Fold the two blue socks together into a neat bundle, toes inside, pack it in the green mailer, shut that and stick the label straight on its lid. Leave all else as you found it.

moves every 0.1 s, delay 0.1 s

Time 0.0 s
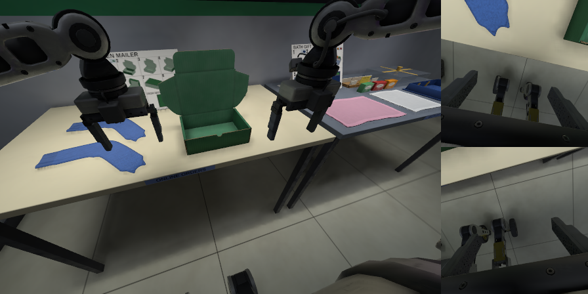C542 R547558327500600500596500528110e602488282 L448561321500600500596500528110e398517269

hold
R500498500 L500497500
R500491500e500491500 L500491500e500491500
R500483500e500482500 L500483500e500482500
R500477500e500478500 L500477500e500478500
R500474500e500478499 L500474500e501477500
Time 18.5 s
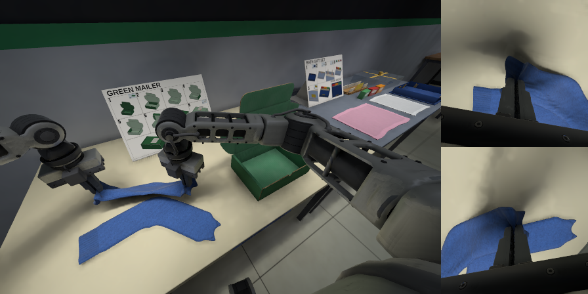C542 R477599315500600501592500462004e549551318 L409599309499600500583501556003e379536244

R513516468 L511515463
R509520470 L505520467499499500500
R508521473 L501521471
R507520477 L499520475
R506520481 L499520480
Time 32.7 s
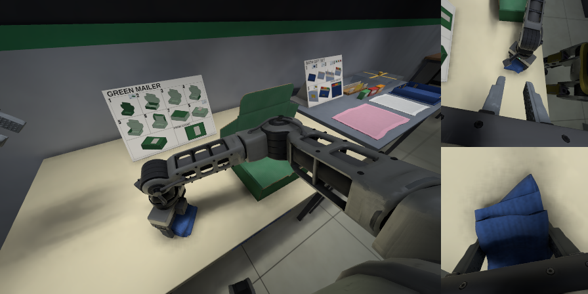C542 R467619297500600500519500598080e536552316 L424533293559579518529500404029e373528225

hold
hold
R501501500501501499490
R501501500501501499490
R500501501500500500490
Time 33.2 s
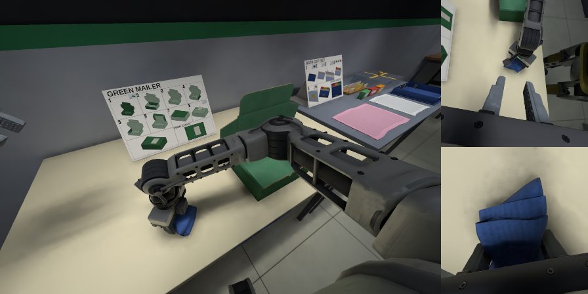C542 R467619297500600500520500598060e536552316 L424533293559579518529500404029e373528225

hold
R501501500500500500490
R501501500500500499490
R501501500500500499490
hold
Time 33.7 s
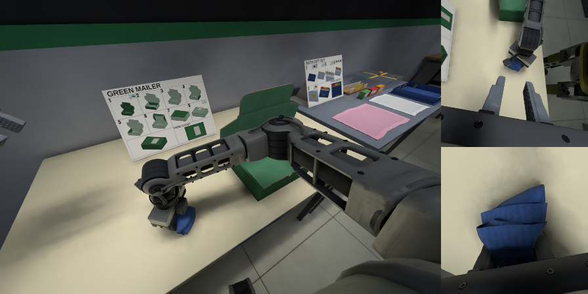C542 R467619297500600500519500598041e536552316 L424533293559579518529500404029e373528225

hold
hold
R500501501500501500490
R500500501500501500490
R500498500500500500496
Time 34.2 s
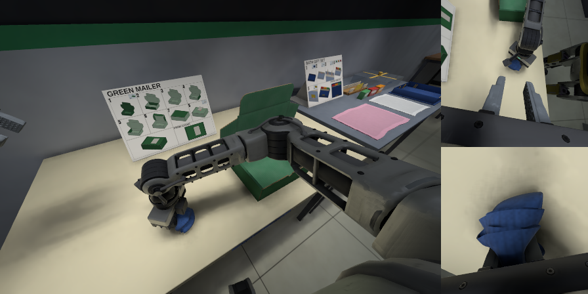C542 R467619298500600500519500598023e536552316 L424533293559579518529500404029e373528225

R501493500
R500486500
R500472500
R501460501e503483505
R505455503500502500500e505482505
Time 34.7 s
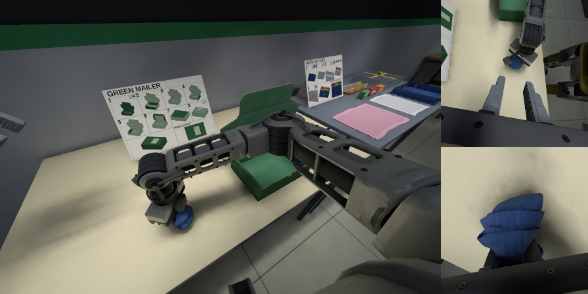C542 R467612297500600500519500598021e536549317 L424533293559579518529500404029e373528225

R511457506500504500500e511479506
R524465515500507500500e525481507
R537476523500511499500
R545488527500513500500
R548496528500514500500
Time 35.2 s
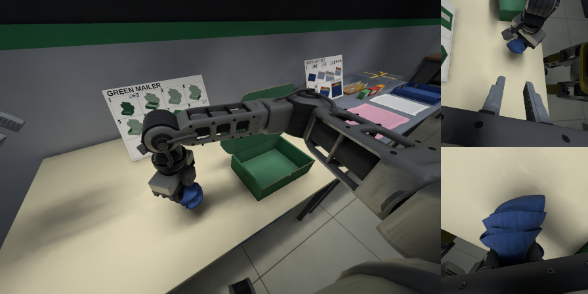C542 R478592304500600500530500595021e548539321 L424533293559579518529500404029e373528225

R548499528500515499500
R548500529500515499500
R549501529500515500500
R549501529500514500500
R549500529500514499500
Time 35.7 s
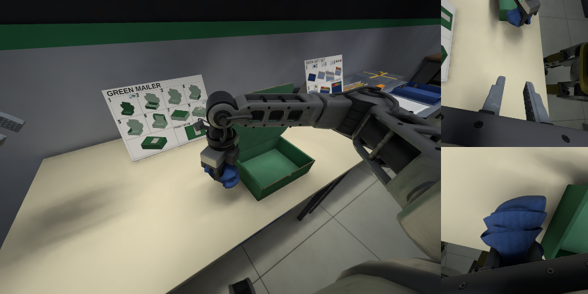C542 R504591319499600500555500583021e577538317 L424533293559579518529500404029e373528225

R548500529500515499500
R548500529500515500500
R548500529500515500500
R549500529500515500500
R548500529500514500500
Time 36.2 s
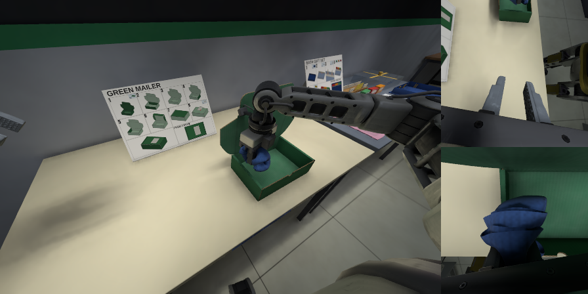C542 R531591335499600500576500565021e597537307 L424533293559579518529500404029e373528225

R542500526500513499500
R535500521500511499500
R520500512
R506500504500502500500
hold
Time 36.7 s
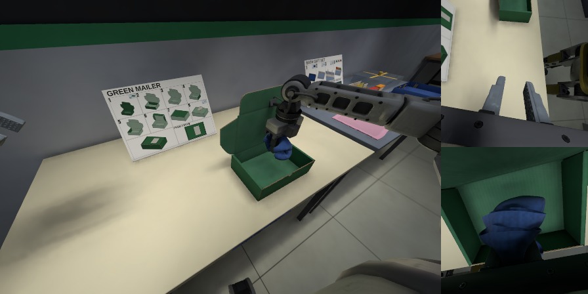C542 R551591347500600500587501548021e605536300 L424533293559579518529500404029e373528225

hold
hold
hold
R499517500501500500500
R499535501
R499543501e495511503
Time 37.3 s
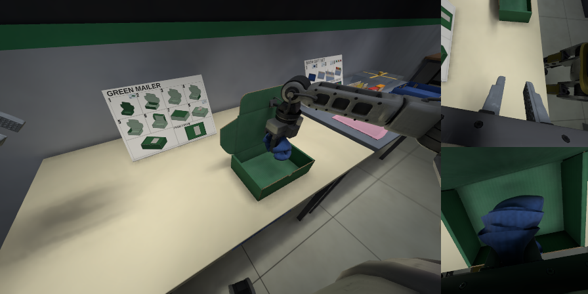C542 R551593348500600500588500548021e605537300 L424533293559579518529500404029e373528226

R499542502e494510504
R499537501e495510503
R499529500500499500511
R500520500
R500513500501500500528
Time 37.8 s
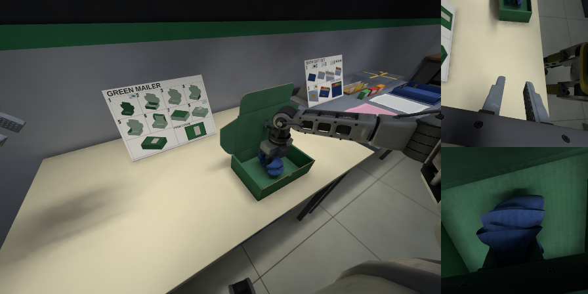C542 R551614348500600500587500549032e603543301 L424533293559579518529500404029e373528225

R500506500
hold
hold
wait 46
R500500500500500500528
hold
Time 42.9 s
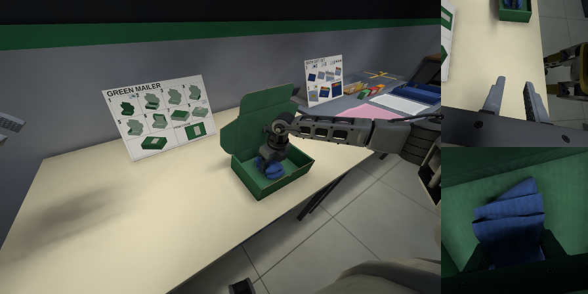C542 R551618348500600501587500549060e603544301 L424533293559579518529500404029e373528225

hold
hold
R500500500500500500517
R500495500
R500488500
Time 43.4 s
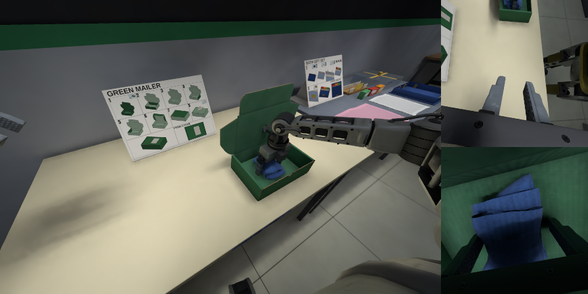C542 R551618348500600501587500549105e603544301 L424533293559579518529500404029e373528225

R500476500
R500465500
R500455500
R500450499499500500495
R503448494
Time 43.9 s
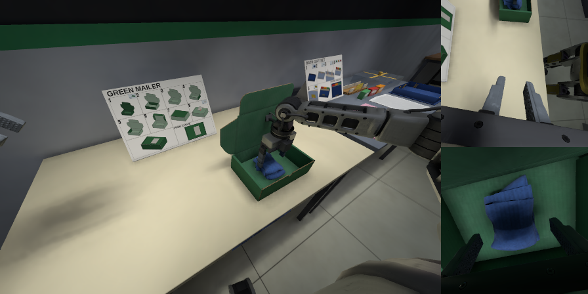C542 R551603348500600501587500549105e605539300 L424533293559579518529500404029e373528225

R506450488500500500490
R510457482
R511466480
R507481487
hold
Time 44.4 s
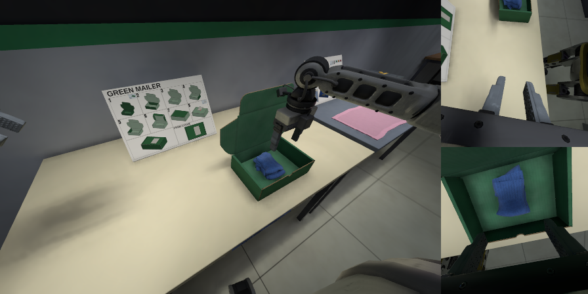C542 R554578341500600501587500549090e610533295 L424533293559579518529500404029e373528225

hold
hold
R500500500
hold
R493497498498501504497
R479493494496504512500
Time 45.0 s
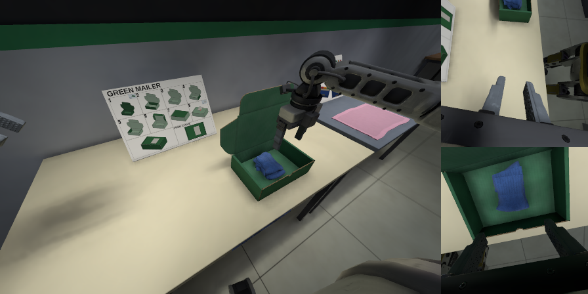C542 R555576340500600501587500549090e611532295 L424533293559579518529500404029e373528225

R463484489492508522494e502498499
R451472485488511531500e502498498
R446459485485514536494e503500497
R448450487483515537500e504501497
R454441491482515536494e504500496
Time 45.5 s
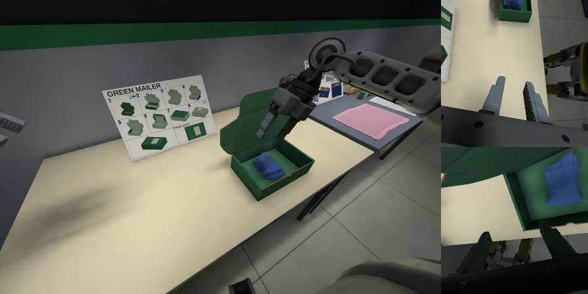C542 R534564334456589488584546530074e611532294 L424533293559579518529500404029e373528225

R462435495480516534500
R470431499479516533493
R478429503478515532500
R486427507476513531494
R493427512474513530500
